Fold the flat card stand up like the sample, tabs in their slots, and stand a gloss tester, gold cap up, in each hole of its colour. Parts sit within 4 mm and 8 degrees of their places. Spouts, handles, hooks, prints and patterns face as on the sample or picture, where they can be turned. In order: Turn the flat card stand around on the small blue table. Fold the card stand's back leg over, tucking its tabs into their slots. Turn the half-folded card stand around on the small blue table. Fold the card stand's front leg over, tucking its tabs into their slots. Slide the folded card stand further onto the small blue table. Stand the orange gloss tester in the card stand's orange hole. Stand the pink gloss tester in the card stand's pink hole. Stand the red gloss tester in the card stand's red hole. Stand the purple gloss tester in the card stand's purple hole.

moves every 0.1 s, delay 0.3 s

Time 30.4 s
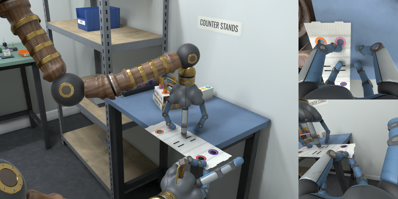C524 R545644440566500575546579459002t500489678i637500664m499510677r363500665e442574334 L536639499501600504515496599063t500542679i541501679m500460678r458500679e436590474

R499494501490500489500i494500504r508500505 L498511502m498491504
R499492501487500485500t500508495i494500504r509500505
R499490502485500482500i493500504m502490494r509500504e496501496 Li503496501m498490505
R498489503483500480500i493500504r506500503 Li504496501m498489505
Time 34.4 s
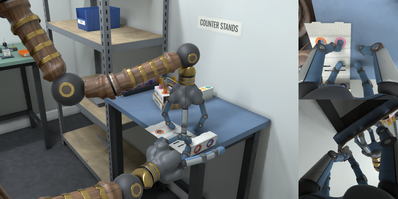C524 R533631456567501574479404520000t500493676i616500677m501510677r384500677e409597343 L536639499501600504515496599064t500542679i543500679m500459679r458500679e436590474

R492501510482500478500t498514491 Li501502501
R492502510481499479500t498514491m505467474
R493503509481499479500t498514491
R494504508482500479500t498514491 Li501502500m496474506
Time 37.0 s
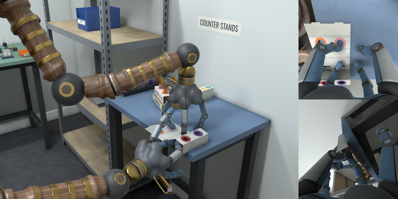C524 R525638467567501574427522565000t500492676i616500677m500509677r384500677e392606364 L536639499501600503515497599066t500542679i543501679m500457679r458500679e436590474

Rt498513492 Li500501500
Rt498512492
R499499500498500497500t498512492m504466471
R499498501496499495500t498512492
R499498501497499496500t498512492
R499498501498500497500t498512493
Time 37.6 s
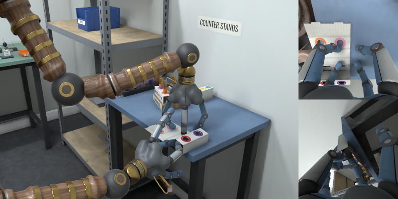C524 R525638467567501574427522565000t500492676i616500677m500509677r384500677e392606364 L536639499502600503515497599066t500542679i542500678m500457679r458500679e436590474

R499499501t498512493
R499500501t498512493
R499502500t498512493
R499503500t498512493
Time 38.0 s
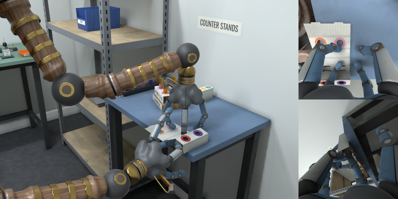C524 R525637467567500574429528564000t500492676i616500677m500509677r384500677e392607365 L536639499502600503515497599066t500542679i542500678m500458679r458500679e436590474

R500504500t498512493
R500504500t498512493
Rt498512493
Rt498512493
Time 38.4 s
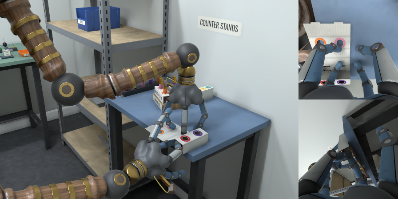C524 R525638468567500574429529564000t500492676i616500677m500509677r384500677e391607366 L536639499502600503515497599066t500542679i542500678m500457679r458500679e436590474

Rt498512492m504465470
Rt498512492
Rt498512492
R500500500t498512493
R500498499500500501500t498512493
R500497499501500501500t498512493
R501498499502500501500t498512493
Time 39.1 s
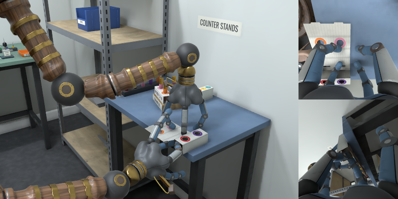C524 R525639468567500574429529564000t500492676i616500677m500509677r384500677e392607366 L536639499502600503515497599066t500542679i542500678m500457679r458500679e436590474

R500500499501500501500t498512493
R500501500t498511493
R500502500t498512493m504465470
R500503500t498511493
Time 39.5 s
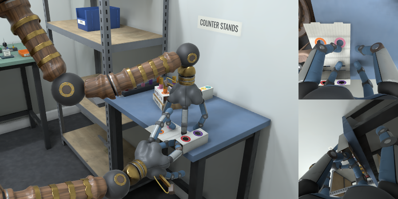C524 R525638467567500574428527564000t500492676i616500677m500509677r384500677e392607365 L536639499502600503515497599066t500542679i542500678m500457679r458500679e436590474

R500504500t498511493
R499505500t498511493
R499504500500500500500t498511493 Lm496474507
R500504500t498512493
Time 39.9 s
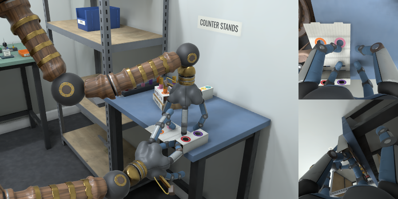C524 R525639467567500574428526565000t500492676i616500677m500509677r384500677e392607365 L536639499502600503515497599066t500542679i542500678m500457679r458500679e436590474

Rt498512493
Rt498512493
Rt498510494m503472477
R499502499t500504498m502488493
